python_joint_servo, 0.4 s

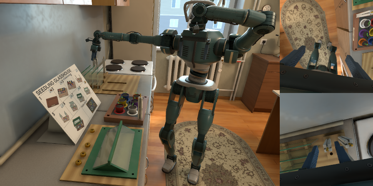R joints 103 103 -92 48 -102 81 9, 173 -842 180, 11 -23 -97, -91 -42 0, 44. L joints 126 21 -97 90 -57 97 -111, 413 53 378, 0 0 -100, 0 -100 0, 110. Torso joints 442. Base. Camera 1346 277 596, -79 -44 -42, -50 87 2
right.servo_j([1.798, 1.801, -1.611, 0.829, -1.773, 1.415, 0.163])
right.gripper.move(0.044)
left.servo_j([2.198, 0.374, -1.685, 1.574, -0.987, 1.690, -1.938])
left.gripper.move(0.110)
torso.move(0.442)
base.move(0.000, 0.000, 0.000)

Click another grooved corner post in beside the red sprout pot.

right.servo_j([1.849, 1.823, -1.813, 0.846, -1.687, 1.284, 0.178])
